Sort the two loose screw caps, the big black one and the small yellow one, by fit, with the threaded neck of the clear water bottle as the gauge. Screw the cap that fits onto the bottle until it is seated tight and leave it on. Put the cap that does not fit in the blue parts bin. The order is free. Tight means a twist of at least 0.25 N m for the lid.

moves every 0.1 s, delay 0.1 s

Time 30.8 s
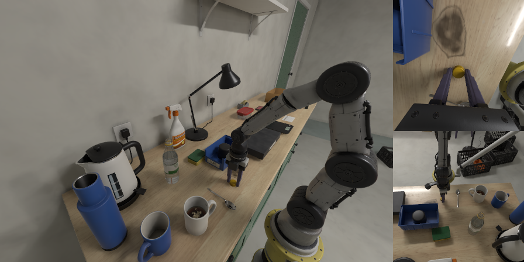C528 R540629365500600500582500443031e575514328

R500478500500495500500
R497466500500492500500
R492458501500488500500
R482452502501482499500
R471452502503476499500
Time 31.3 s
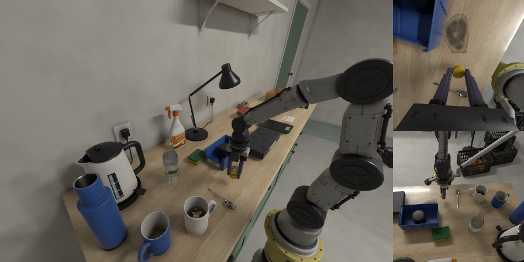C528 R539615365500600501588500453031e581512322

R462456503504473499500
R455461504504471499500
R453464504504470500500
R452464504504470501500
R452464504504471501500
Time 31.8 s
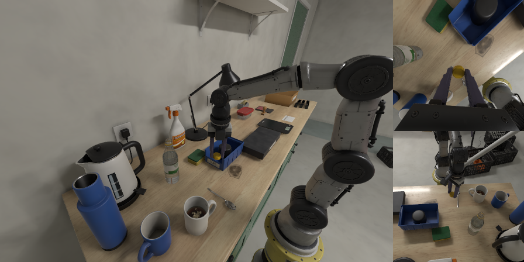C528 R515589367499600509600500509031e575511325

R452465504504471501500
R450468504504470502500
R450473503504471503500
R453483503503475503500
R458492502503478503500
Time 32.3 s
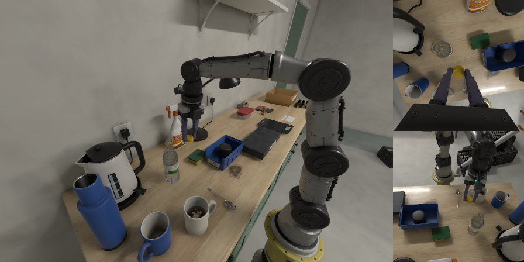C528 R490572369491599514582500557031e562513330

R468499502502484502500
R478502501501489502500
R488505501500494501500
R495506501500498501500
R498506500
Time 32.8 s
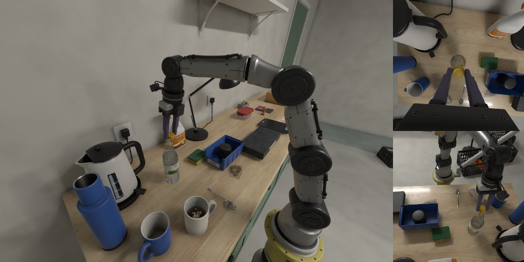C528 R475571370484598513564500577031e551516333

R500504500
hold
hold
hold
R498503503
R496506505
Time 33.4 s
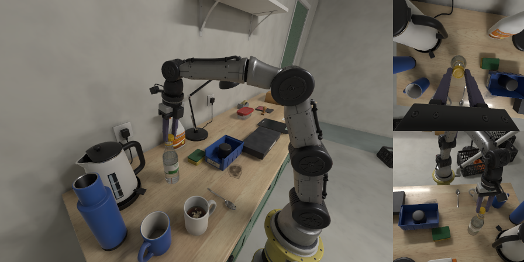C528 R474573370484598513563500577031e551516333

R497507504
R498505501
R498503501499499498500
R498502502496499495500
R499502502492500490500
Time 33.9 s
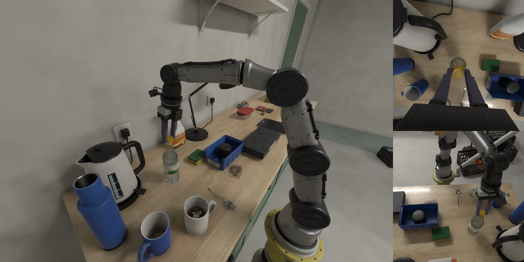C528 R473576372485598512563500578031e549517335

R499503500490500488500
R500506499493500491500
R501506500
R501504500
hold
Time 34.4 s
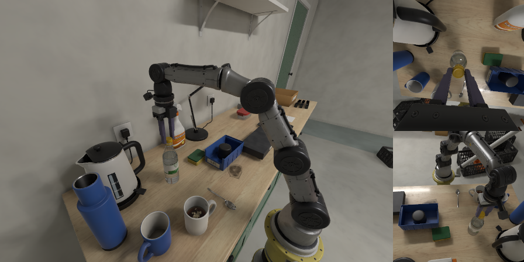C528 R472577372499600501563500578031e538524341

hold
R500505500499511499500
R500505500499524498500
R501506499499536499500
R501507499500545499500
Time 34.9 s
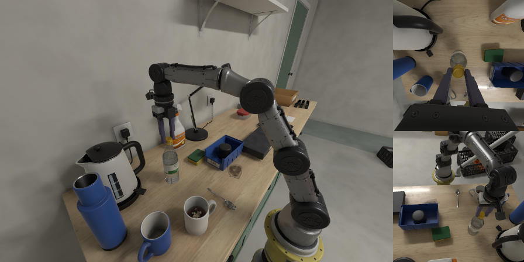C528 R472577372500600500575500566031e538524341

R501507499499550499500
R501508500499551499500
R501509500499551499500
R501509499499551499500
R501510499500551498500
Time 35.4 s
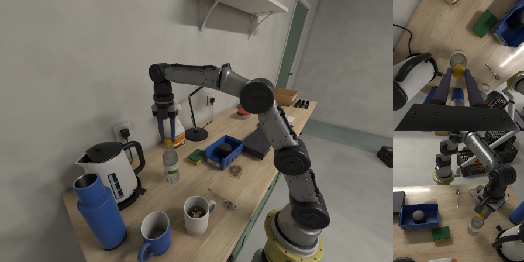C528 R473577372500600500596500471031e538524341

R501511499500551498500
R501511499499551499500
R501512500499551499500
R501513500500551498500
R501513499500551498500
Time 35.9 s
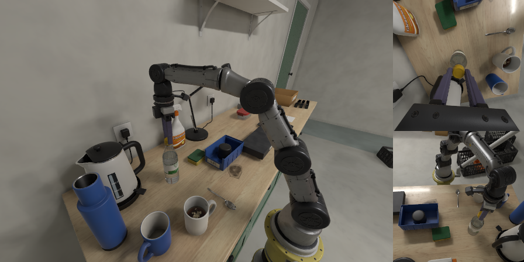C528 R473578372500600500540500408031e538524341

R501514499500551498500
R501515500500551498500
R501515500500551498500
R501516500500551498500
R501517500500551497500
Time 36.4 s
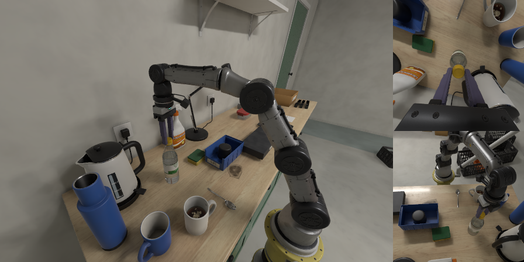C528 R472578372500600500448500415031e538524341

R502517500500550497500
R502518500500545497500
R502518500499538497500
R502518500499531497500
R502518500499527497500
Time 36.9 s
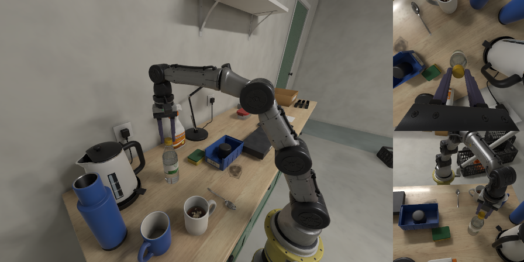C528 R472578372500600500401500484031e538524341

R502518500499525497500
R502518500499524497500
R502518500499524497500
R502518500499524497500
R502518499499524497500
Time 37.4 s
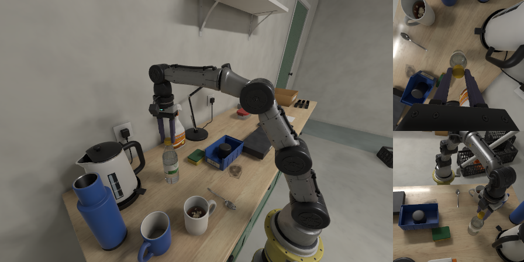C528 R472578372500600500405500530031e538524341

R502518499499525497500
R501518499499525497500
R501518499499524497500
R501518500499524497500
R501518500499525497500
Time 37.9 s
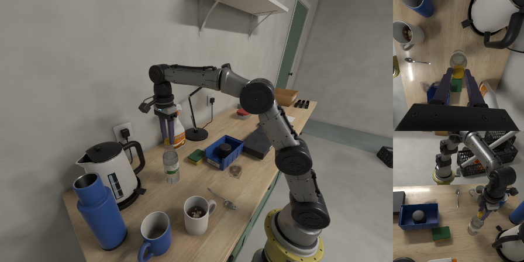C528 R472578372500600500427500568031e538524341

R501517500499525498500
R501517500499525498500
R501517499499525497500
R501517499500525497500
R501517500500524498500
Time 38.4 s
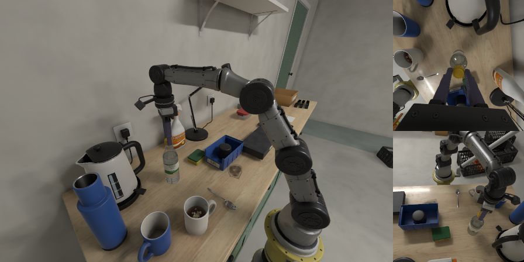C528 R472578372500600499464501593031e538524341

R501517500499524498500
R501516500499525497500
R501516500499524498500
R501512500500517498500
R501508500500509499500
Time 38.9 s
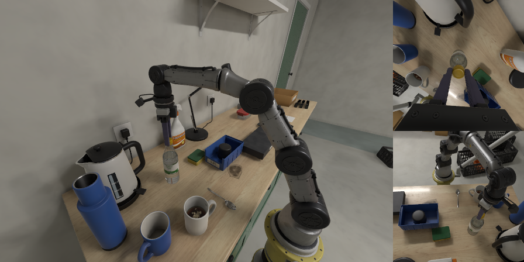C528 R472579372500600500508500600031e538524341

R500504499500504500500
R500502500
R500501500
hold
hold
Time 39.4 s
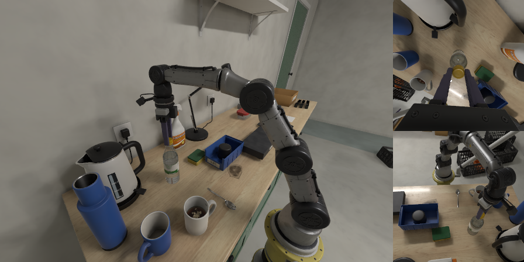C528 R473579372500600500516500599030e538524341

R500501500500500500520
hold
hold
hold
hold
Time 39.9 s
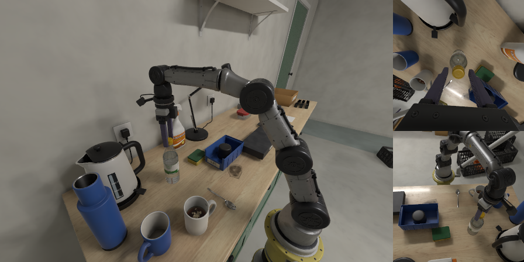C528 R473579372500600500516500599050e538524341

hold
R499493500500499501500
R499487500500496500500
R500490500500482500500
R500496499500467500500
R501498500500461500500
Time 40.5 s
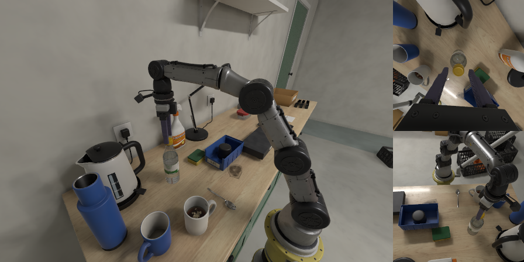C528 R473575372500600500496500600050e537524341

R500499500500460500500
R500500500500463500500
R500501500500468500500
R500500500500481500500
R500500500500494500500
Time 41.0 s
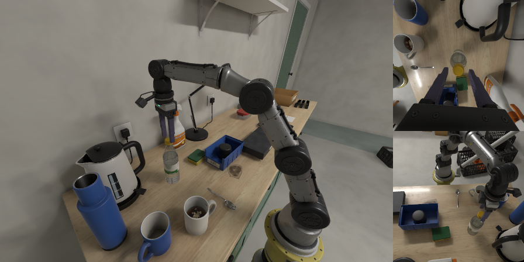C528 R473575372500600500435500576050e538524341

hold
hold
R500500500500500500472
hold
hold
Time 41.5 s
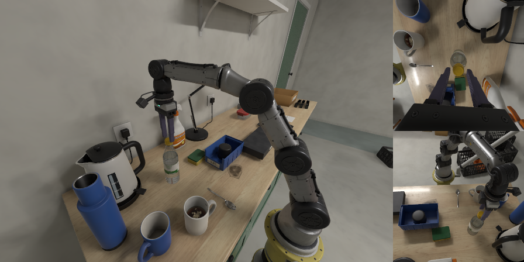C528 R473575372500600500433500574033e538524341

hold
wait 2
R500504500
R500508500500501499500
R501511500499503498500
R501516500499506498500
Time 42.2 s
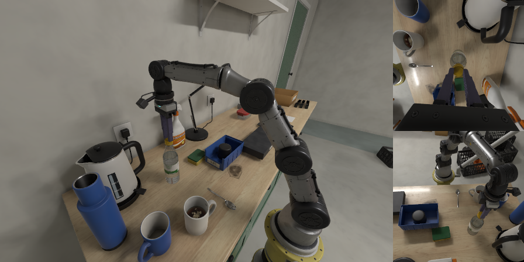C528 R473575372500600500434500575022e538524341

R501519500499511497500
R501520500499515497500
R500521499499519497500
R500521499499522497500
R500521500499524497500
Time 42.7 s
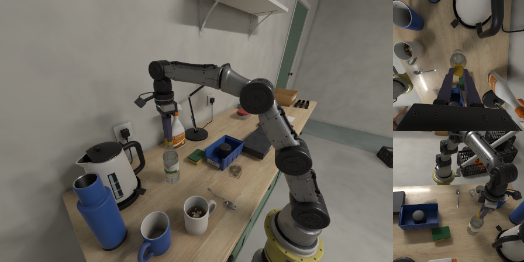C528 R473575372500600500451500587022e538524341

R501521500499524497500
R501521500499524497500
R501521500499524497500
R500521500499524497500
R501520500499523497500
